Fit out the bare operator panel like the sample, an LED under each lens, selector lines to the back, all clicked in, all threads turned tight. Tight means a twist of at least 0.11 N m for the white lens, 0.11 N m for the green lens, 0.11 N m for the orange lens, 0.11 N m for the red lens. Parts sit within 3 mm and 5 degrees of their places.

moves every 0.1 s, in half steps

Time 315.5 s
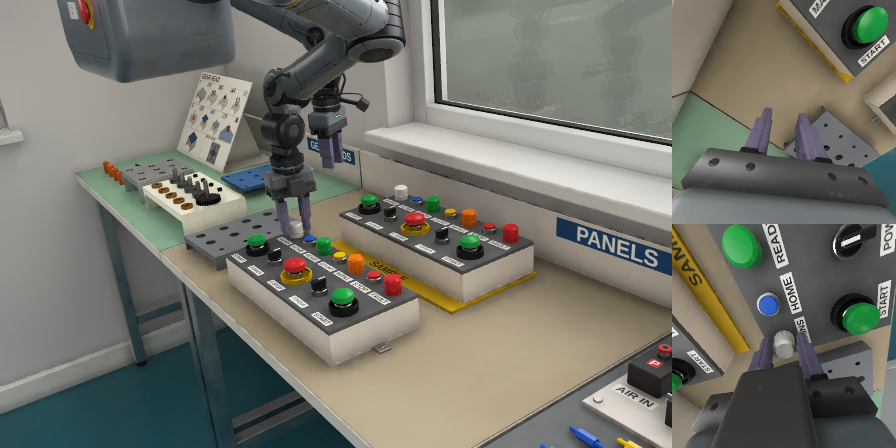C522 R466630571500600500413500451036e512527525 L487614629500600500454500411034e427504644

R500500500500390500500e500500500
R500500500500392500487e500500500
R500500500500400500500e501500499
R500500500500416500500e500498500
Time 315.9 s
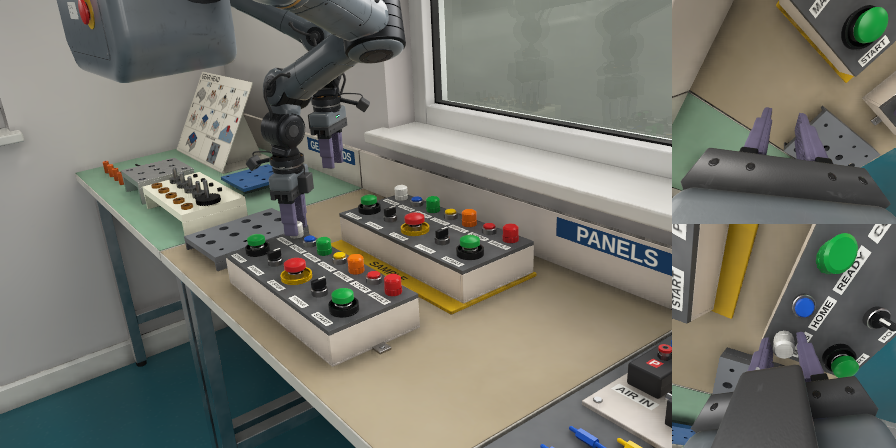C522 R466630571500600500472500404036e512527525 L487614629500600500454500411034e427504644

R500500500500450500500
R500500500500490500500
R500500500500544500500
R500500500500588500500
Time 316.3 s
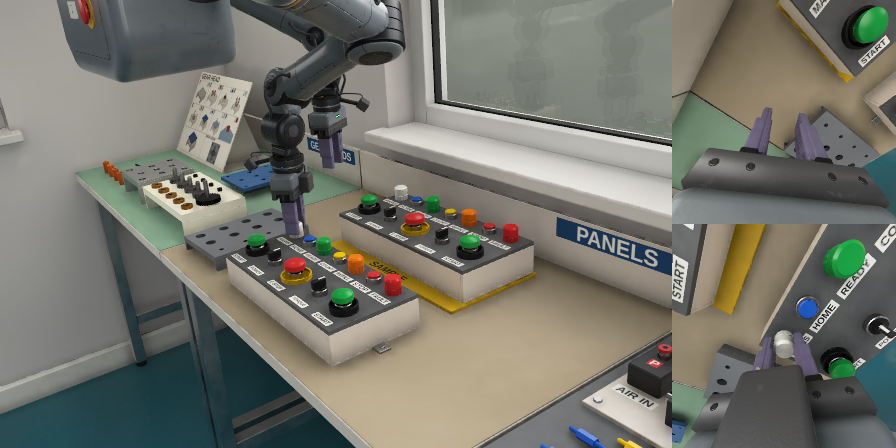C522 R466630572500600500463500407028e512528525 L487614629500600500454500411034e427504644

R500500500500606500500
R500500500500610500500e500528483
R500500500500610500500
R500500500499610501500
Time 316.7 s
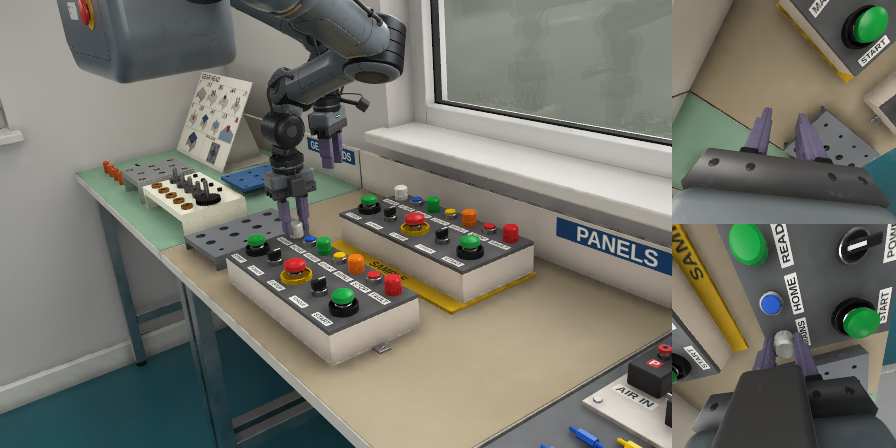C522 R466630571500600500406500465028e512535521 L487614629500600500454500411034e427504644

R500500500500610500500
R500500500500610500500
R500500500501610501500e496518487
R500500500500610500500e499504496
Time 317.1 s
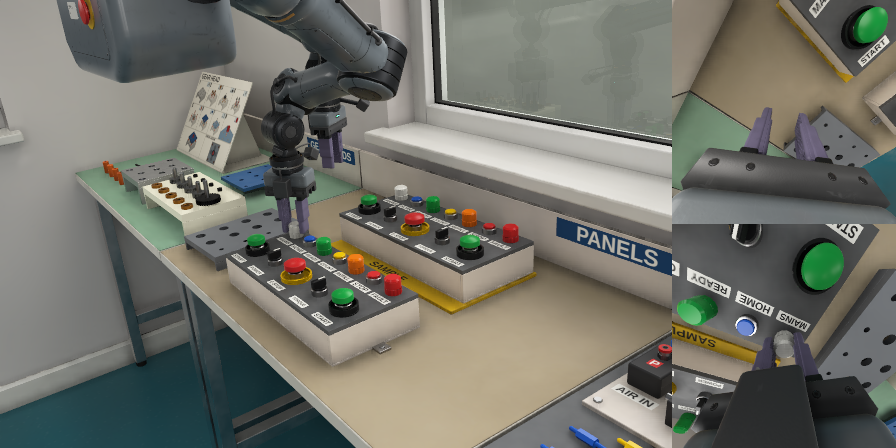C522 R466630571500600500407500537028e510541517 L487614629500600500454500411034e427504644

R500500500499608501500e501496501
R500500500501610501500e501500499
R500500500500610500500e501502499
R501500499500610500500e503498500
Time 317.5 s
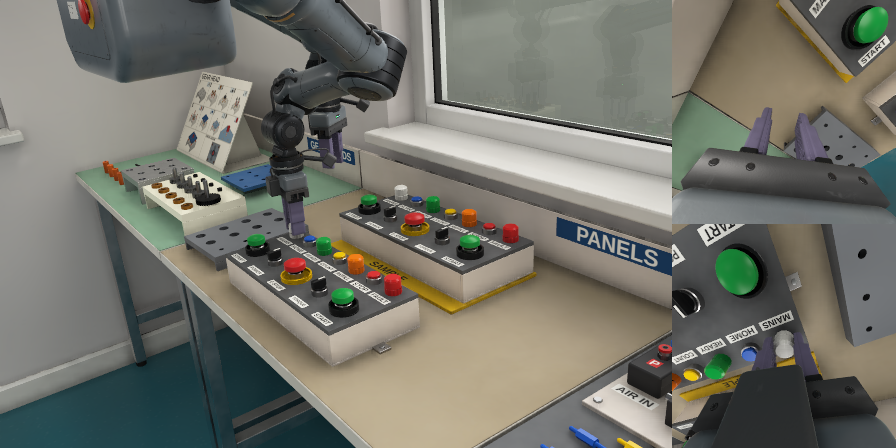C522 R466630572500600500474500597028e510541517 L487614629500600500454500411034e427504644

R501500499500610500500e501502499
R501500499499610501500e500502497
R501500499500610500500e501496501
R501500499500610500500e500500500
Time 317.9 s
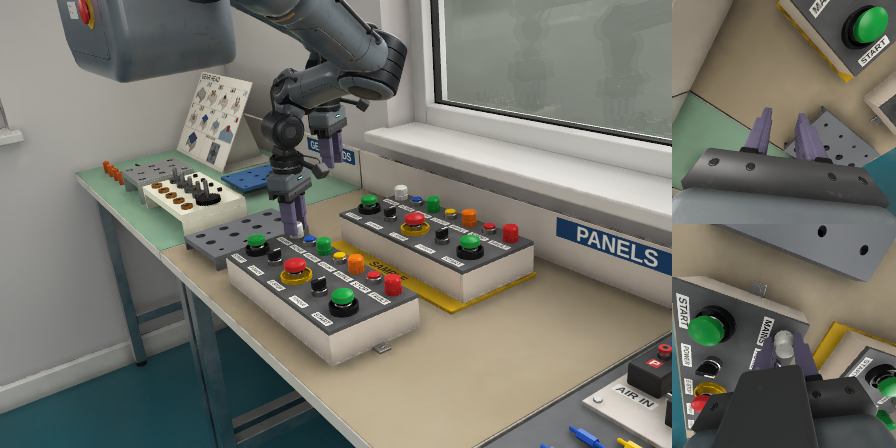C522 R466631572500600500554500584028e510540517 L487614629500600500454500411034e427504644

R501500499500610500500e500502497
R501500499500610500500e501498501
R501500499500610500500e500500500
R501500499500610500500e500502497
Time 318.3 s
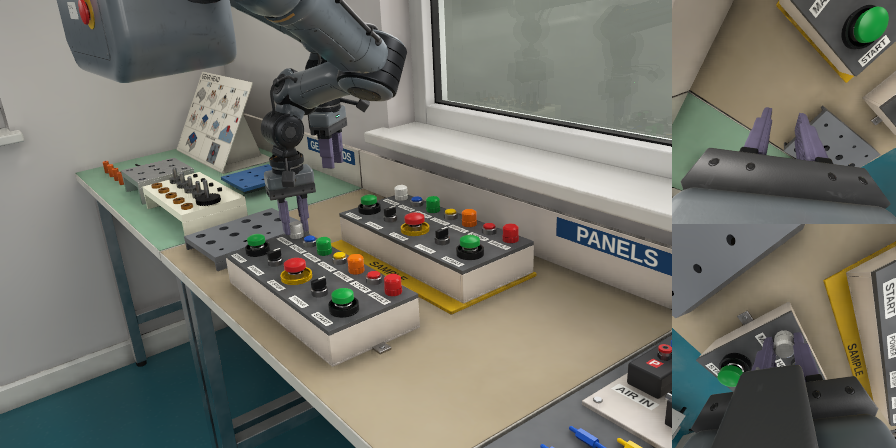C522 R466631572500600500596499527028e510541517 L487614629500600500454500411034e427504644

R501500499500610500500e500502497
R501500499500608500510e499506496
R501500499500600500508
R501500499500586500500
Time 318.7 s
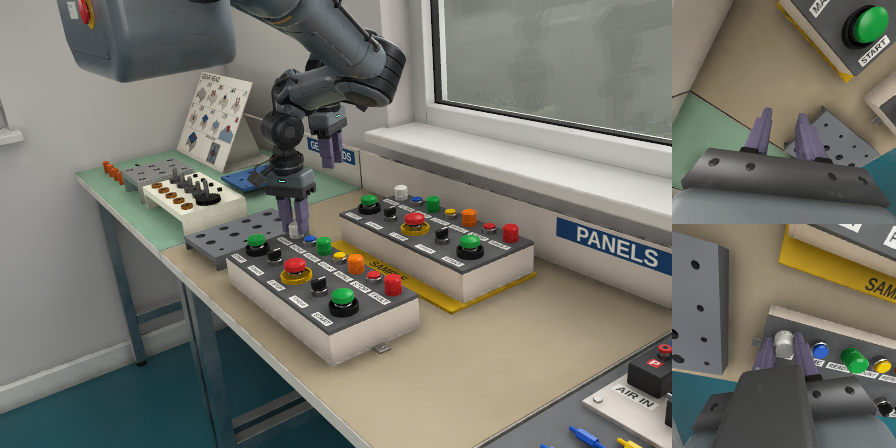C522 R466631572501600500586500449028e509543516 L487614629500600500454500411034e427504644

R501500499500552500500
hold
hold
R499500501
hold
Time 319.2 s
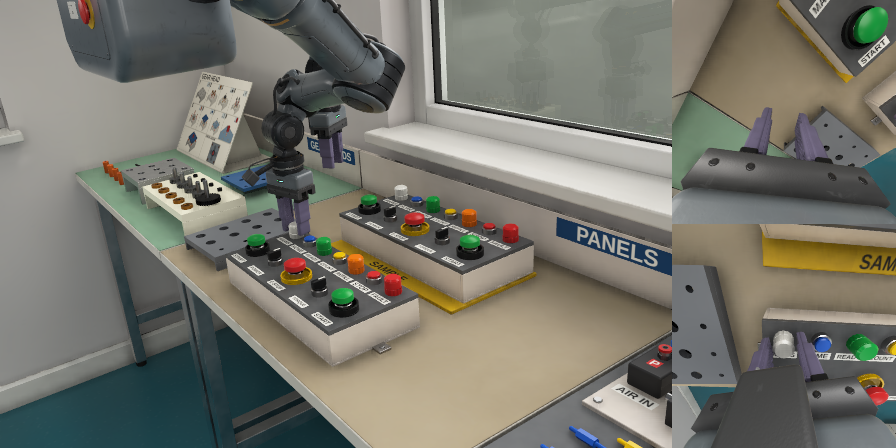C522 R466631571501600500573500431036e508545515 L487614629500600500454500411034e427504644

hold
hold
R500500500501454501500e510484510
R500500500501408501500
R501500499500392500500
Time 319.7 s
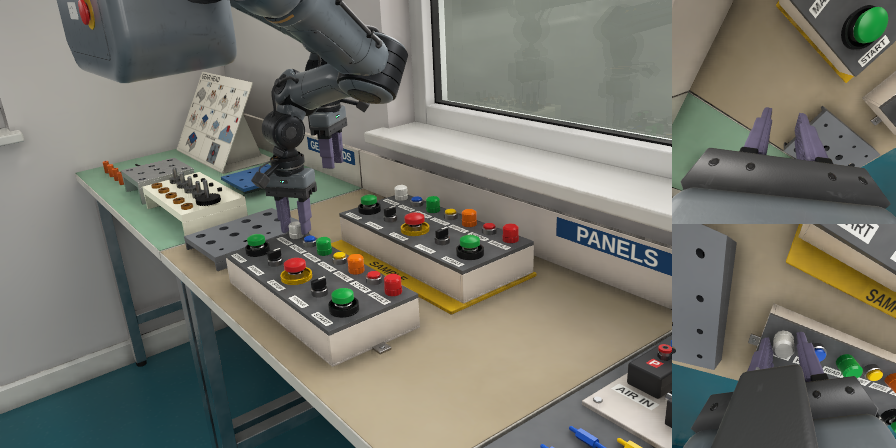C522 R467631571500600501595500469036e510542516 L487614629500600500454500411034e427504644

R500500500500390500500
R499500501500390500500e508464523
R500500500500390500500
R500498500500390500500
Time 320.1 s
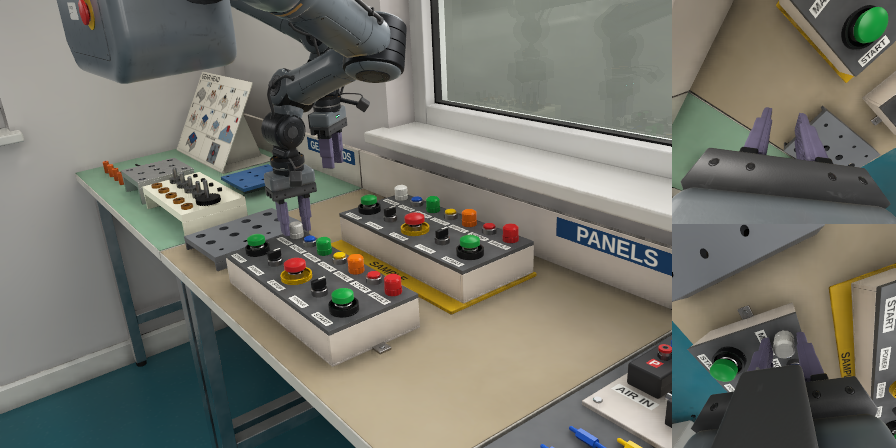C522 R466631572500600500591500541036e512534521 L487614629500600500454500411034e427504644

R500500500500392500500
R500500500501390499500e498460524
R500500500501390499500e498472516
R500500500500392500500e498494504
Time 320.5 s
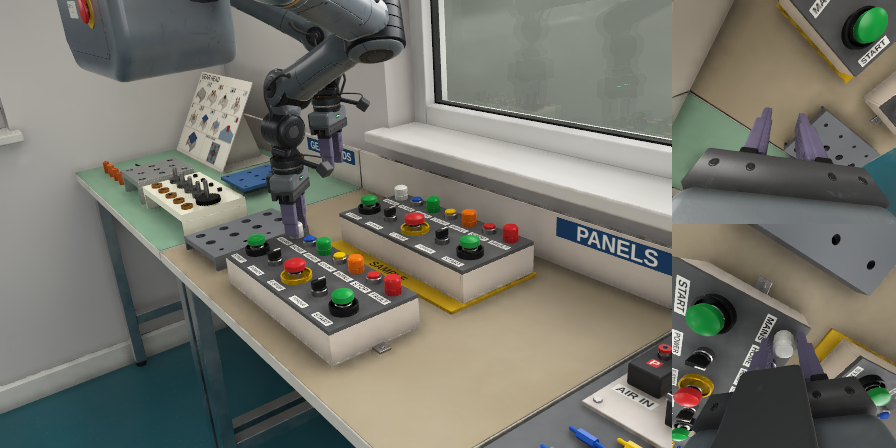C522 R467631572500600501531499595036e512527525 L487614629500600500454500411034e427504644

R499500499500392500500e500502500
R500500500500390500500e501498501
R501500501500390500500e500500500
R500500500500390500500e502506496
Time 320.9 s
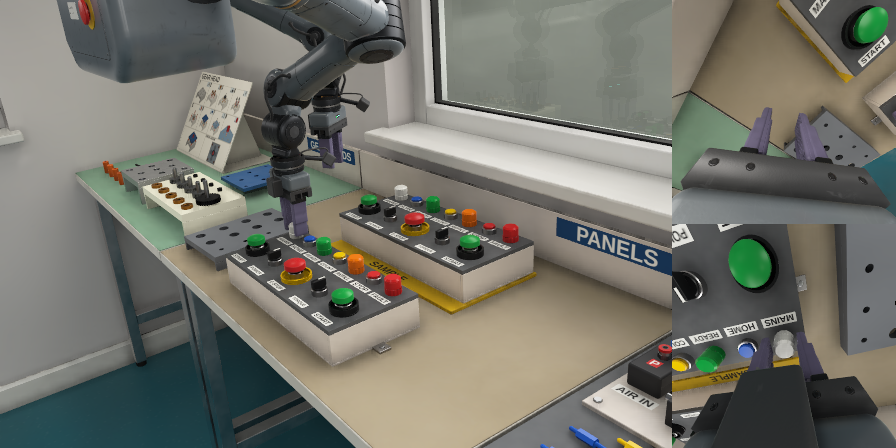C522 R466631572500600500442500582036e512527525 L487614629500600500454500411034e427504644

R499500499500390500500e500500500
R500500500501390499500e500494503
R501498501501390499500e500498500
R501500499500390500500e501500499
